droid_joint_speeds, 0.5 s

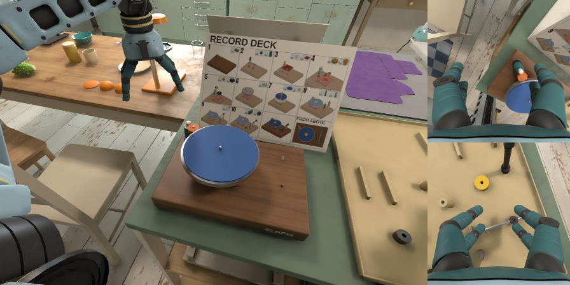R joints 114 71 -121 88 -94 53 -65, 591 -453 77, 50 -5 -86, -11 -99 0, 50, tips 18 -33 131, 19 33 131, -19 33 131, -19 -33 131. L joints 128 65 -111 90 -75 104 -21, 469 379 212, 0 0 -100, 71 -71 0, 112, tips 19 66 131, 19 -66 131, -19 -66 131, -19 66 131. Torso joints 649. Base. Camera 125 36 490, 62 31 -72, 45 -89 0

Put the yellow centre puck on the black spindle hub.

[-0.25, -0.46, 0.10, -0.57, 0.24, -0.09, -0.15, 0.55, 0.000, 0.000, 0.000, 0.000, 0.000, 0.000, 0.000, 0.000, 0.000, 0.000, 0.000, 0.000, 0.00, 0.00, 0.00, 0.00, 0.00, 0.00, 0.00, 0.00, 0.000, 0.000, 0.000, 0.000, 0.000, 0.000, 0.000, 0.000, 0.000, 0.000, 0.000, 0.000, 0.000, 0.000, 0.000, 0.000]
